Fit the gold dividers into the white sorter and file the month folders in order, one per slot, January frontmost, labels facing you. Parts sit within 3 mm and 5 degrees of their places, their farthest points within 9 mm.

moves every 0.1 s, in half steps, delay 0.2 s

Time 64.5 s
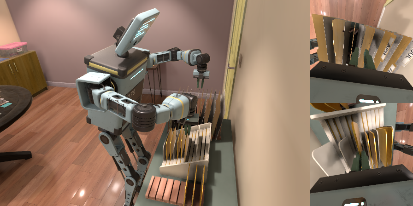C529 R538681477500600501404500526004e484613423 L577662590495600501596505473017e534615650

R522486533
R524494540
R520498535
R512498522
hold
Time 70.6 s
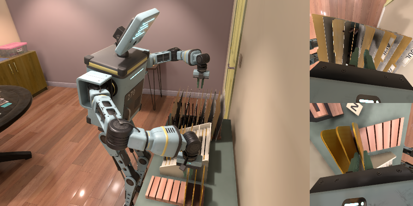C529 R531699418496600502404496526015e460619405 L577662590495600501596505473017e534615650

hold
hold
R500500500500500500485
hold
hold
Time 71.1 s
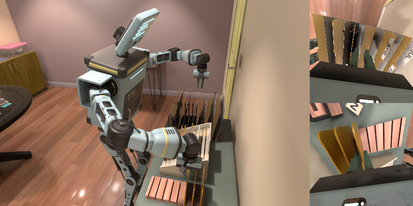C529 R531701418496600502404496526014e460620406 L577662590495600501596505473017e534615650

hold
R500496502
R500478502
R500454500
R498428498500500498500
R494408499499502496500
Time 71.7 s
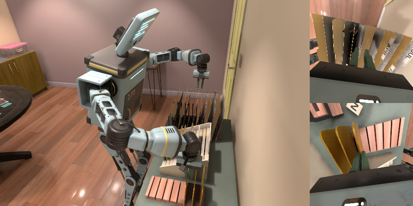C529 R531697418496600502404496526004e460620405 L577662590495600501596505473017e534615650

R492396499499502494500e475452486
R492394499499500496500
R497400509
R507414525500500500500
R518434554
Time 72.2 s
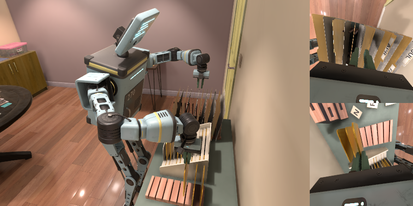C529 R529672418500600501404499527004e454609402 L577662590495600501596505473017e534615650

R527450581
R533466596
R536480601e561480534
R535488605
R531494604
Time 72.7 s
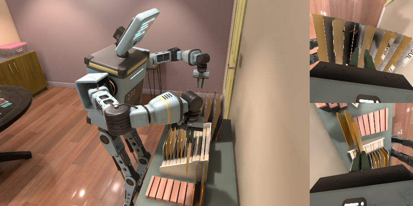C529 R535657437499600501404499527004e462603406 L577662590495600501596505473017e534615650

R529504606
R529514605
R528526601
R528540597
R525556585
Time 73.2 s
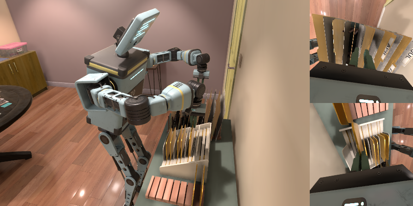C529 R544658466499600501404499527004e479601418 L577662590495600501596505473017e534615650

R521566569e541526549
R512560545
R506546519
R501526506
R500506500
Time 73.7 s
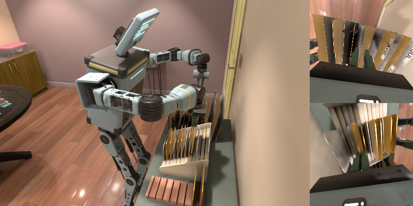C529 R549673484499600501404499527004e491607432 L577662590495600501596505473017e534615650

hold
hold
R500500500
R502504498
R504508497
R506508497
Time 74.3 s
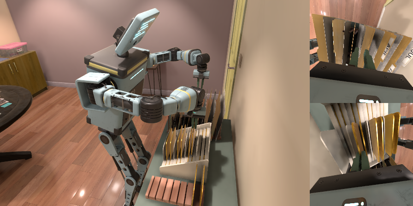C529 R549675484500600502404499527004e492609432 L577662590495600501596505473017e534615650

R506508499500500498500
R506510499
R502510500
R502510500
R500510500
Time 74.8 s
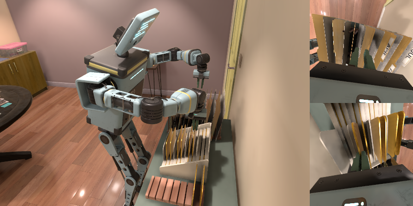C529 R550678484500600502404500527004e492611433 L577662590495600501596505473017e534615650

R500510500
R498512500
R498512500
R498512500
R500512500
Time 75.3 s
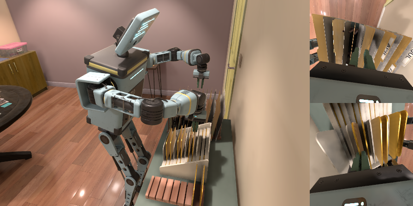C529 R550681484500600501404500527004e492612433 L577662590495600501596505473017e534615650

R500512500
R500512500
R500510500
hold
R500512500
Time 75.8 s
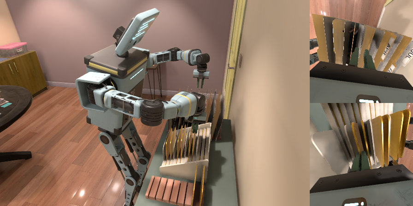C529 R550684484501600501404500527004e492613433 L577662590495600501596505473017e534615650

hold
hold
R498506500
R498502500500500500510
R500500500500500502505
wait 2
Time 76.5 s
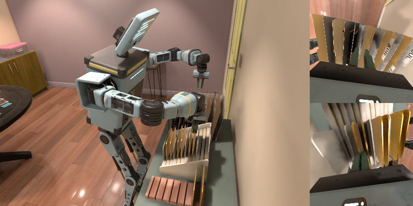C529 R550684484501600501404500527004e492614433 L577662590495600501596505473017e534615650

hold
R500488500
R499474496
R497452484
R494442465500500500507
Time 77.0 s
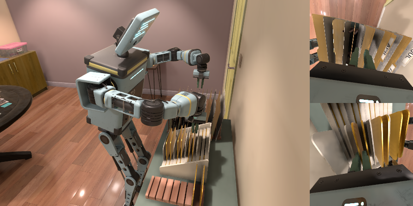C529 R550683484500600502404499527007e492613433 L577662590495600501596505473017e534615650

R490460435
R486490411
R484508399
R486514401
R485520403500500502500
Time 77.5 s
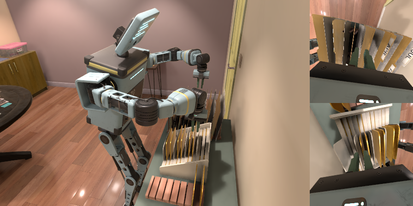C529 R548673470500600502404500527014e485608424 L577662590495600501596505473017e534615650

R485524403
R484528401500500502500e462506468
R487530403500500502500
R487530403500500502500
R485532407
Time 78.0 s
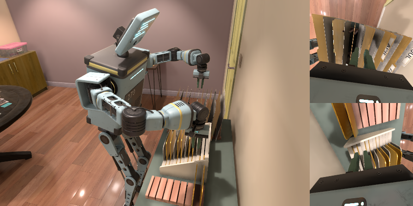C529 R544678443499600502404498527014e474611413 L577662590495600501596505473017e534615650

R486538413498500502500
R488540423498500502500
R493538448500500502500
R495532474
R499518492
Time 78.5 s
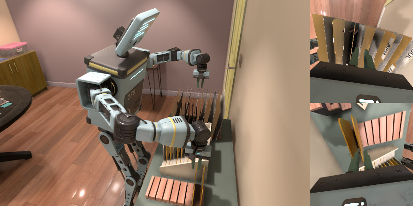C529 R540688419497600502404496527014e467615409 L577662590495600501596505473017e534615650

hold
hold
R500500500
R500502500
R500510500
R500520500
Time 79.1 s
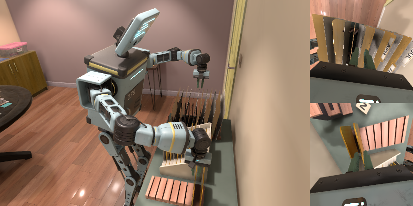C529 R540692415496600502404496527014e467618409 L577662590495600501596505473017e534615650

R498530500
R498534500
R500528500
R500518500
hold
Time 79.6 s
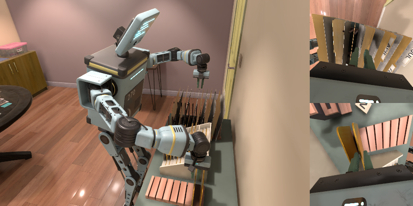C529 R539698415496600502404496527014e467620410 L577662590495600501596505473017e534615650

R500502500
R500500500500500500485
hold
hold
hold
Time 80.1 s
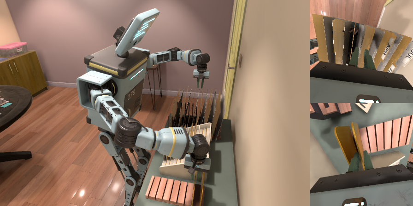C529 R539701415496600502404496527010e468622410 L577662590495600501596505473017e534615650

R500496500
R500480500
R502458500
R500432500
R496416501500500498500
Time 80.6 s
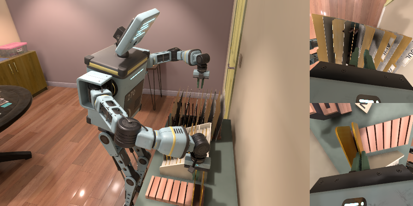C529 R540698415496600502404496527004e467621410 L577662590495600501596505473017e534615650

R492404499499500494500e474450482
R491398497499500494500
R496396499
R503400506
R512416522
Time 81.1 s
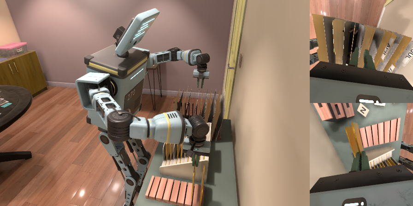C529 R538673415500600501404500527004e462610406 L577662590495600501596505473017e534615650

R520434543
R527454568
R532468588
R535482595e549482534
R536488597
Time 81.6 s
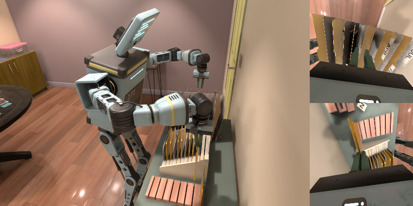C529 R543655426500600501404499527004e466602409 L577662590495600501596505473017e534615650

R532494598
R530496600
R528502601
R528508601
R527524595
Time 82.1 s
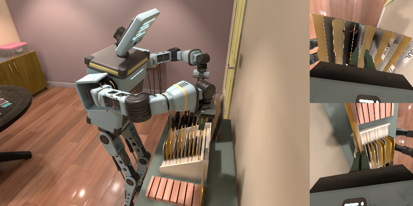C529 R552653453499600501404499527004e480599419 L577662590495600501596505473017e534615650

R524540589
R520556578
R518562564
R511558539
R505542517e509514515
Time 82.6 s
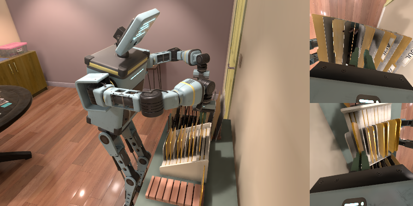C529 R558663478499600501404499527004e492603433 L577662590495600501596505473017e534615650

R501520506
hold
R500502500
hold
hold
